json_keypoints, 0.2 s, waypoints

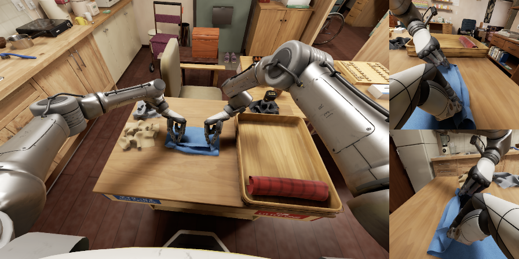R 556 -43 36, -64 6 -77, 9 100 0, 0, tips 18 47 134, 17 62 136, 7 48 67, -11 46 60. L 555 114 37, -63 -6 -77, -9 100 0, 0, tips 17 -40 135, 18 -55 135, 7 -48 68, -11 -47 60. Base. Camera 134 6 637, 63 4 -78, 7 -100 0
{"right": {"points": [632.1, -50.1, 128.4, 554.6, -53.5, 36.2, 556.4, -33.5, 36.2], "thumb": [17.9, 46.9, 134.4], "index": [17.4, 61.9, 136.0], "middle": [6.9, 48.5, 67.4], "ring": [-10.8, 46.3, 60.4]}, "left": {"points": [630.8, 121.4, 129.4, 553.9, 124.2, 36.8, 555.7, 104.3, 36.9], "thumb": [16.8, -40.0, 134.5], "index": [18.2, -55.1, 135.5], "middle": [6.8, -48.3, 67.9], "ring": [-10.8, -46.7, 60.5]}, "base": [0.0, 0.0, 0.000]}

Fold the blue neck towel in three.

{"right": {"points": [633.8, -50.2, 123.4, 556.1, -53.9, 31.5, 557.8, -33.7, 31.4], "thumb": [22.8, 83.1, 114.4], "index": [24.7, 23.8, 114.9], "ring": [-10.8, 45.7, 60.4]}, "left": {"points": [632.9, 121.8, 124.0, 555.4, 125.2, 31.9, 557.3, 104.9, 31.8], "thumb": [21.7, -78.7, 114.7], "index": [25.9, -17.7, 112.5], "middle": [6.8, -48.0, 68.6], "ring": [-10.8, -46.8, 60.5]}, "base": [0.0, 0.2, 0.000]}
